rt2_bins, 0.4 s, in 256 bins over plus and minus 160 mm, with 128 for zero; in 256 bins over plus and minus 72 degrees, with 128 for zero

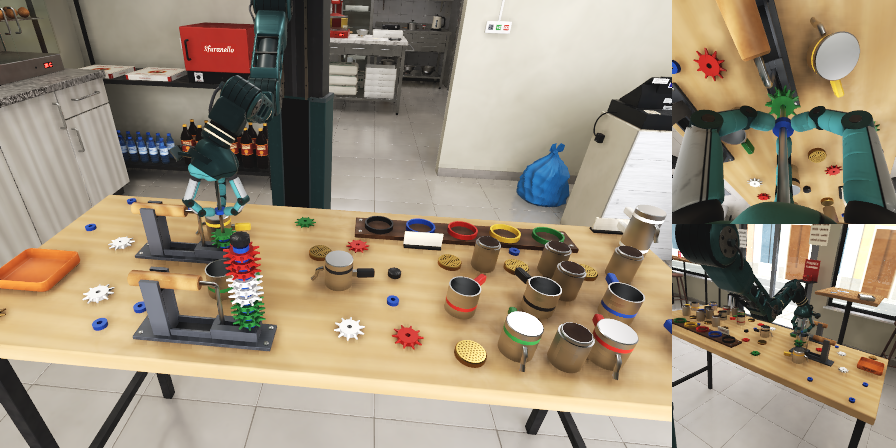R 646 115 114, 0 0 -100, -82 57 0, 21, tips 0 -20 136, 16 9 136, -16 9 136. Base. Camera 1271 542 521, -83 -23 -51, -28 96 3

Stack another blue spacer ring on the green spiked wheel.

0 128 128 154 128 128 128 193 128 120 129 135 132 128 121 132 128 128 128 128
